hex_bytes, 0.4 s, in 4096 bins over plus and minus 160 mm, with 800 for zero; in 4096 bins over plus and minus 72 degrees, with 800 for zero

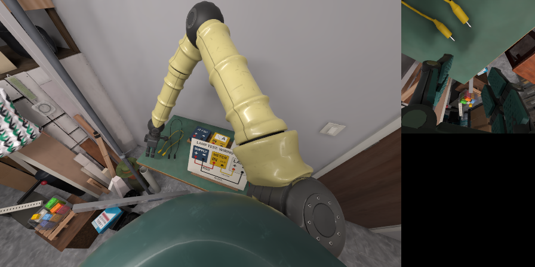R -316 720 483, -35 93 -8, 1 -8 -100, 56. Base. Head -34 49. Camera 815, 0 75 66, 100 0 0

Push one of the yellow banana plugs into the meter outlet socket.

9556B28458608DD4DC802800800800800800
